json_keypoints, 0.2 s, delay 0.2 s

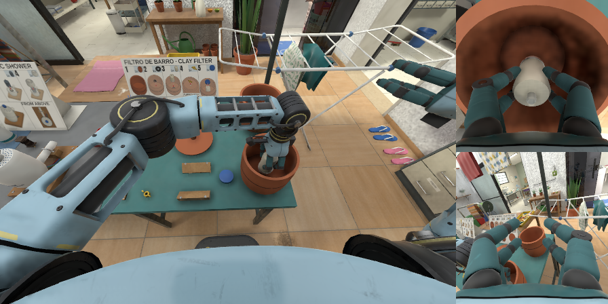R 425 -388 407, 90 43 -7, 40 -88 -26, 36, tips 19 -26 131, 19 26 131, -19 26 131, -19 -26 131. L 387 -163 129, 0 0 -100, 100 -1 0, 31, tips 19 23 130, 19 -24 130, -19 -25 131, -19 24 130. Base. Camera 124 -7 589, 55 -3 -83, -5 -100 0
{"right": {"points": [317.3, -440.2, 415.3, 414.0, -363.7, 414.1, 436.4, -412.8, 399.4], "thumb": [18.6, -26.2, 131.3], "index": [18.6, 26.0, 131.2], "middle": [-18.6, 26.0, 131.2], "ring": [-18.6, -26.0, 131.2]}, "left": {"points": [387.1, -162.8, 249.0, 412.5, -162.8, 129.0, 361.7, -162.6, 129.1], "thumb": [19.2, 23.0, 129.7], "index": [18.6, -24.0, 130.5], "middle": [-18.6, -24.6, 130.5], "ring": [-18.6, 24.1, 130.3]}, "base": [0.0, 0.0, 0.000]}

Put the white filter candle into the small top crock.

{"right": {"points": [317.1, -440.1, 415.4, 413.7, -363.6, 414.2, 436.2, -412.8, 399.5], "thumb": [18.6, -26.1, 131.3], "index": [18.6, 26.7, 131.5], "middle": [-18.6, 26.7, 131.5], "ring": [-18.6, -26.7, 131.5]}, "left": {"points": [386.9, -162.8, 245.1, 405.1, -163.0, 125.1, 369.0, -162.8, 125.1], "thumb": [18.2, 0.0, 120.7], "index": [19.6, 14.9, 108.5], "middle": [-17.6, 14.3, 108.6], "ring": [-17.6, -13.9, 109.3]}, "base": [-0.1, 0.0, 0.000]}
